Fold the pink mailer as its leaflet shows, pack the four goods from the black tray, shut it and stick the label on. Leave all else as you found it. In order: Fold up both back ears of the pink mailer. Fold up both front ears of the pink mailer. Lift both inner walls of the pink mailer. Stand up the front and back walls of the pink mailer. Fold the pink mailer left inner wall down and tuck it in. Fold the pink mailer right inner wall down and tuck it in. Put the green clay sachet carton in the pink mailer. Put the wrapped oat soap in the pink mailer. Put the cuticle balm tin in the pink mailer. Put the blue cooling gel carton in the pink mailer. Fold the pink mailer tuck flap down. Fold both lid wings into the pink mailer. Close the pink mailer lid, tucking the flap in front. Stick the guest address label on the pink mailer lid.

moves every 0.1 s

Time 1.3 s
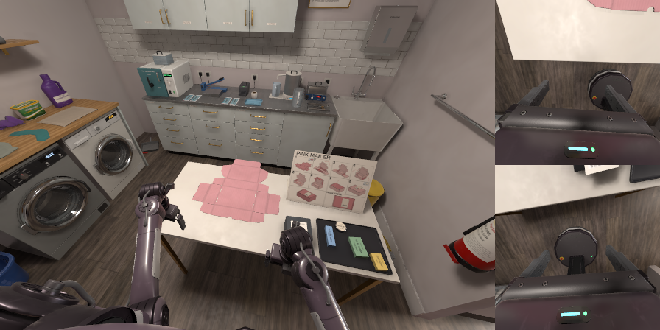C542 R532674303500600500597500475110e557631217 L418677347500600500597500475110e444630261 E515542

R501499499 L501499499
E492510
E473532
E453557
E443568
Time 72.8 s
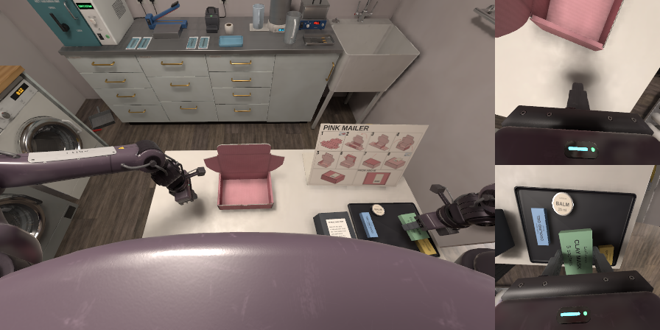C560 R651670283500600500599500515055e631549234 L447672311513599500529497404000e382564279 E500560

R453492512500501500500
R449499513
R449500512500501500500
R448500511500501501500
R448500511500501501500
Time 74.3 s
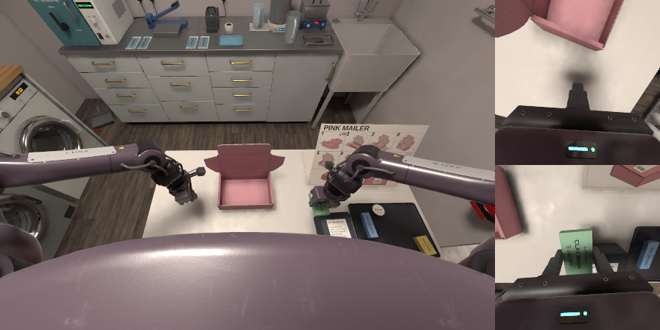C560 R567670304500600500600500510055e624564267 L447672310513599500529497404000e383564278 E500560

R450499512500501500500
R449500512500502500500
R449500511
R450499511501501500500
R450499512e460511534 L500499499
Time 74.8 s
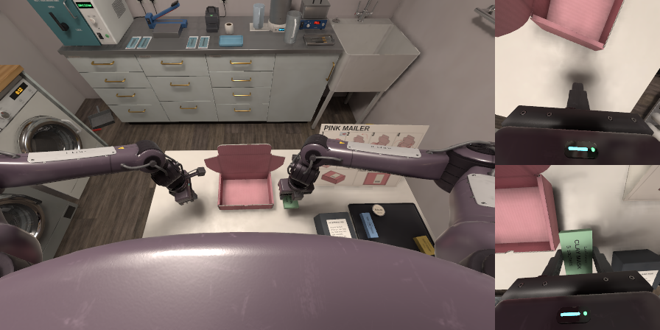C560 R542670310500600500600500507055e607574287 L447672310514599500529496404000e383564278 E500560

R450499512500501500500e457510531
R450499512e455509527
R450500511500501501500e454508523
R450499511
R451499511501501500500
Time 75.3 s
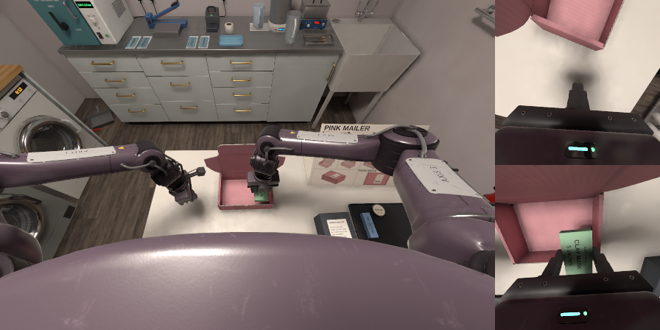C560 R511670318500600500600500505055e582578302 L447672310514599500529496404000e383563278 E500560

R452499511501501500500
R453500511500501501500
R459500510500501501500
R466502508
R477506505
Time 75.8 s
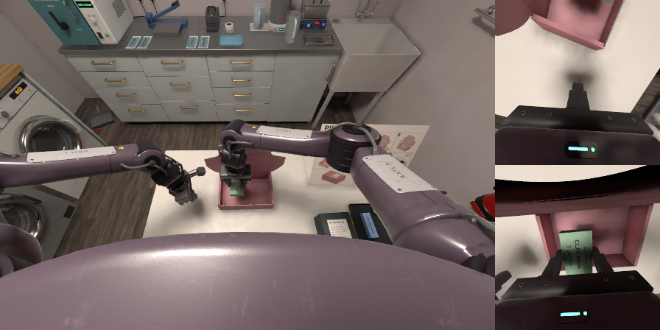C560 R488671323500600500600500504055e558581305 L447672310514599500529496404000e384563278 E500560

R487510503
R495507501501501500500
hold
hold
hold
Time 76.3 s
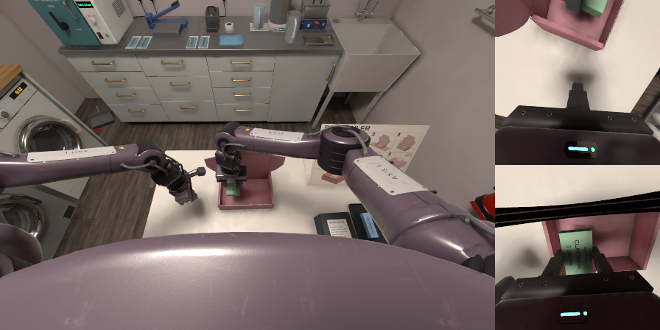C560 R485674324500600500600500503055e553582305 L447672310514599500529497404000e383563278 E500560

hold
hold
R502499499
Re498497501
R502499499
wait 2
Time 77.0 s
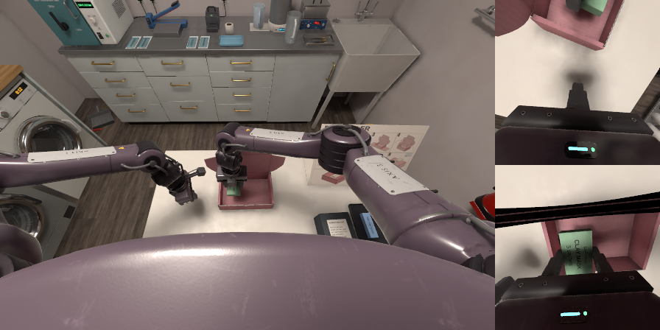C560 R486674324500600500600500503055e553581305 L447672310514599500529496404000e383563278 E500560

R500511499
R499523499
R499529499500499500500
R497530500
R497528499
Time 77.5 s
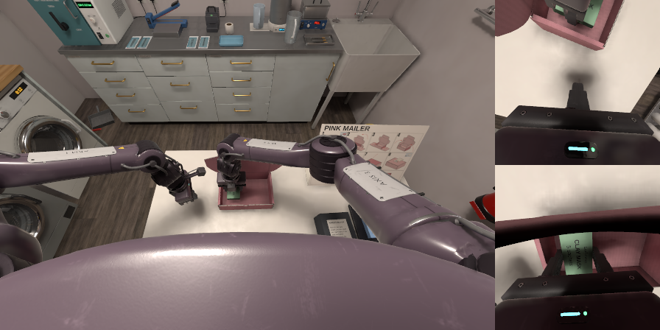C560 R484688324500600500600500504055e549587302 L447672310514599500529496404000e383563278 E500560

R496522498
R498516499
R500511499500500500507
R501505499
hold
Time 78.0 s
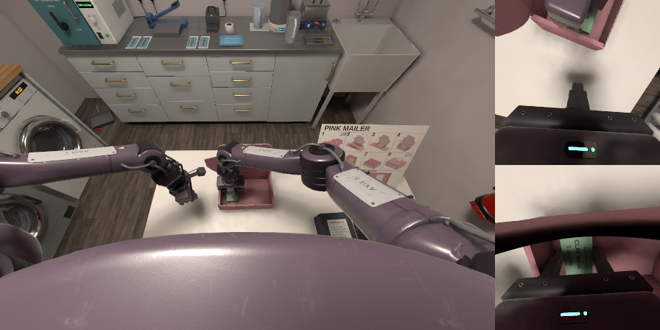C560 R483695324500600500600500504055e544590299 L447672310514599500529496404000e384563278 E500560

R501499499
hold
hold
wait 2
R501487499e503493505
R501474498e507486510
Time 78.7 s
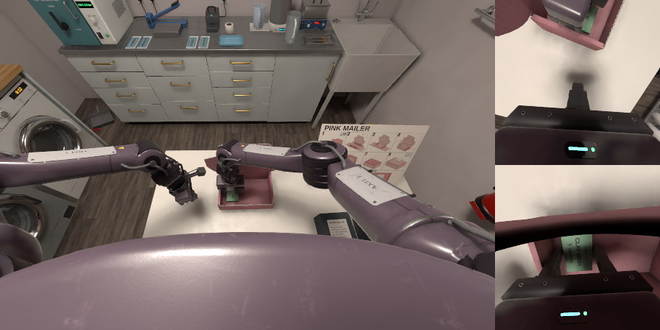C560 R483691324500600500600500504062e545589300 L447672310514599500529496404000e384563278 E500560

R502461499e512484511
R505454498e516483511
R518459493e527485510
R533470488e539489506
R546484485500499500500
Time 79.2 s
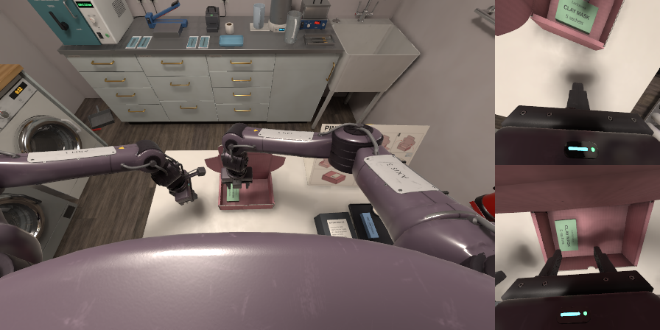C560 R493672321500600501600500504062e559581305 L448672310514599500529496404000e384564278 E500560

R552494484
R553498482499499500500
R552498483
R552498483e549492484
R552498482500499500500e547489481
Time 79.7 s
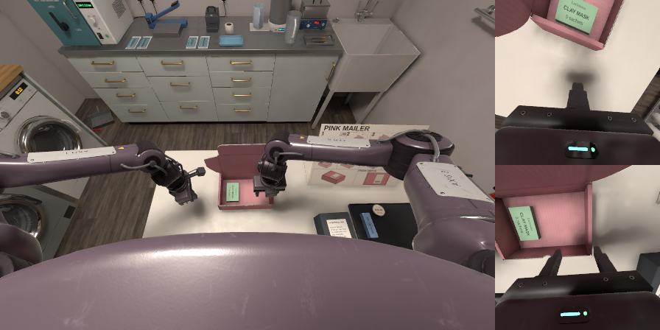C560 R522670312500600500600500505062e588579299 L447672310514599500529496404000e383563278 E500560

R552498482
R552499483500499500500
R552499483
R552498483500499499500
R552498483
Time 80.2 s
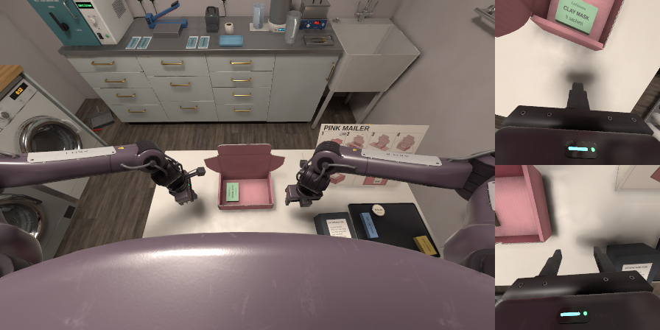C560 R550670303500600501600500507062e612572282 L447672310514599500529497404000e383563278 E500560

R552498483499499500500e533481460
R552498483e529478459
R551498483500499500500
R551498483
R551498483500499500500
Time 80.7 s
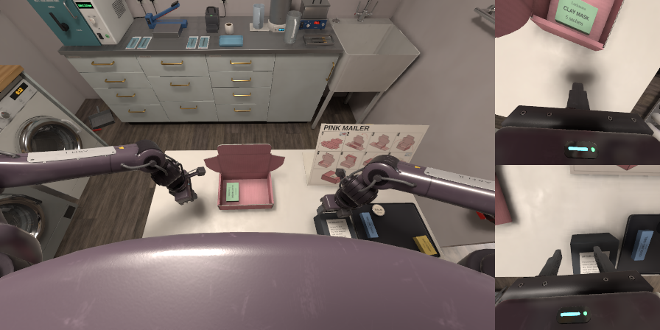C560 R576669295500600500600500509062e628561257 L447672310514599500529497404000e383563278 E500560

R551498483
R551498483
R551498483500499500500
R551498483
R552498483500499499500
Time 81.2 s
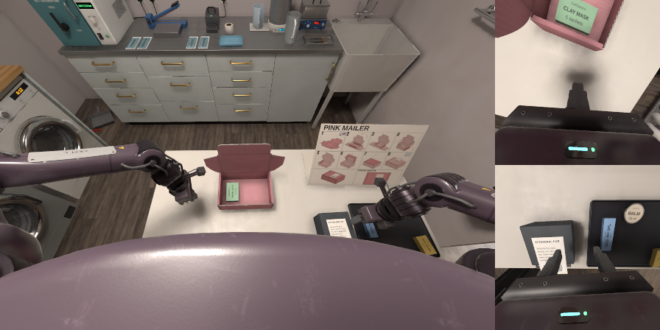C560 R608668286499600500599501511062e631550236 L447672311513599500529497404000e383564279 E500560

R551497483
R550497484501499500500e498491479
R550498483e497494482
R551498483500499500500
R551498482
